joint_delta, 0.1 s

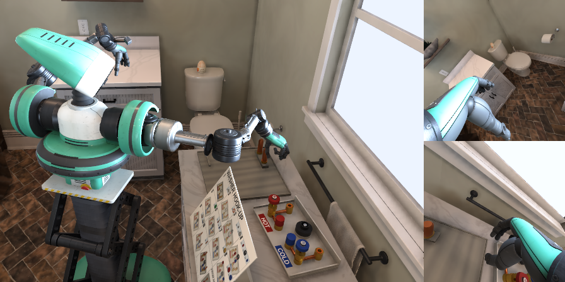R joints 81 100 -89 94 53 -72 83, 354 -681 984, -2 -1 -100, 18 -98 1, 39, tips 15 20 125, 23 73 126, 7 74 125, -10 40 66, -21 39 60. L joints 93 32 -56 105 62 -108 59, 490 83 1237, 0 0 -100, -100 0 0, 96, tips 15 12 123, 21 -106 124, 4 -106 125, -13 -107 122, -28 -104 102. Torso joints 313. Base. Camera -918 -646 1884, 81 16 -56, 22 -97 4

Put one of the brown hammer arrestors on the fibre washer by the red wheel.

R489433511448503560422501t500500500i500500500m500500500r500500500l500500500 L500500500500500500500500 B500500500
